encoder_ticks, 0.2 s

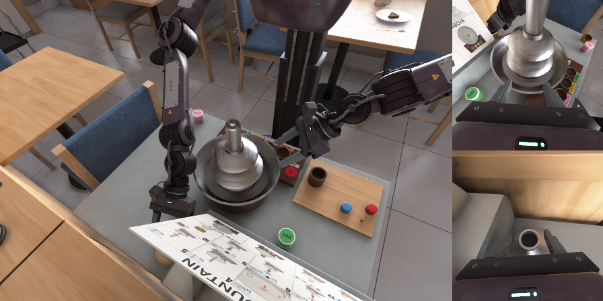R joints 54 10 -83 41 -7 -22 -101, 739 -56 827, 75 16 -64, 22 -98 0, 68. L joints 35 73 -69 124 -25 -10 -123, 408 123 935, 36 -61 -71, -86 -50 0, 66. Torso joints 811. Base. Camera 802 230 1455, -49 -37 -79, -52 85 -8
2663,2165,1099,2519,1966,1796,899,68,2441,2884,1259,3462,1760,1937,646,66,811,0,0,2048

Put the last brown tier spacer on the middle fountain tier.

2663,2164,1099,2517,1966,1797,899,68,2371,2969,1229,3445,1858,2017,569,66,811,0,0,2048
